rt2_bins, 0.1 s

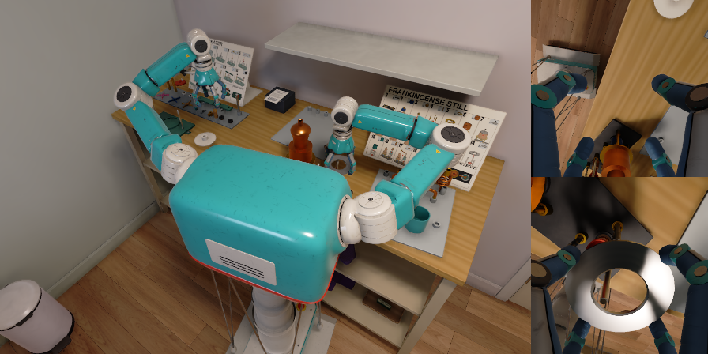R 368 -119 1030, 1 0 -100, -48 -88 -1, 92, tips 0 -53 124, 54 0 123, 0 52 123, -51 0 124. L 394 382 1177, 0 0 -100, 57 82 0, 80, tips 0 47 123, 47 0 123, 0 -46 123, -47 0 123. Base. Camera -469 -287 1798, 63 35 -70, 41 -91 -8

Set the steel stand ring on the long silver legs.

0 129 135 127 128 128 130 99 128 128 128 128 128 128 128 128 128 128 128 128 128 128 128 128 128 128 93 128 128 128 128 128 128 128 128 128 128 128 128 128 128 128
